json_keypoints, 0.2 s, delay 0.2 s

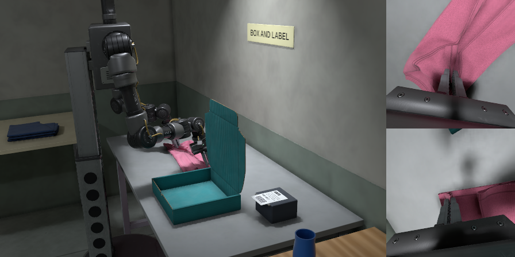R 448 -175 27, 26 -10 -96, -97 -3 -26, 3. L 347 112 33, 30 -3 -95, -80 -55 -24, 8. Base. Camera 22 -1912 781, 19 93 -30, 98 -22 -4
{"right": {"points": [417.0, -162.9, 142.5, 459.6, -174.9, 30.4, 437.1, -175.7, 24.3]}, "left": {"points": [310.8, 115.3, 147.5, 336.0, 104.1, 29.9, 358.7, 119.7, 36.7]}, "base": [0.0, 0.0, 0.000]}

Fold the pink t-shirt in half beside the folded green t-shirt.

{"right": {"points": [413.2, -163.2, 142.3, 463.4, -174.9, 32.3, 426.4, -176.2, 22.2]}, "left": {"points": [308.2, 113.9, 148.5, 329.6, 99.9, 29.7, 360.1, 121.1, 38.8]}, "base": [-0.1, 0.0, 0.000]}
